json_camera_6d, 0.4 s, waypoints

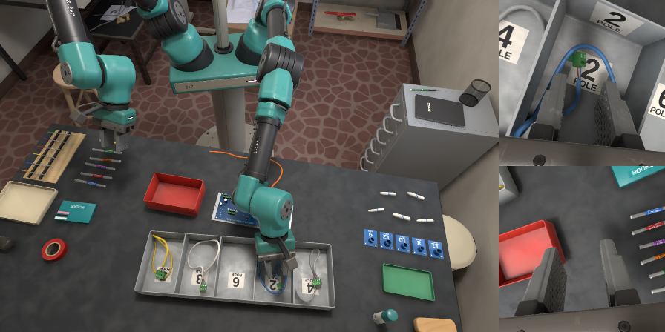R -366 -61 796, -19 89 42, -94 -29 19, 35. L 71 271 775, 8 92 37, -99 11 -7, 30. Camera 851, -1 -53 -85
{"right": {"position": [-0.366, -0.061, 0.796], "rotation": [-0.289, 0.363, -0.886, -0.939, -0.289, 0.188], "gripper": 0.035}, "left": {"position": [0.071, 0.271, 0.775], "rotation": [0.109, 0.364, -0.925, -0.991, 0.111, -0.073], "gripper": 0.030}}

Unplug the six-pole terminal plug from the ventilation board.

{"right": {"position": [-0.366, -0.061, 0.796], "rotation": [-0.289, 0.363, -0.886, -0.939, -0.289, 0.188], "gripper": 0.036}, "left": {"position": [0.070, 0.223, 0.740], "rotation": [0.092, 0.375, -0.923, -0.993, 0.100, -0.058], "gripper": 0.030}}
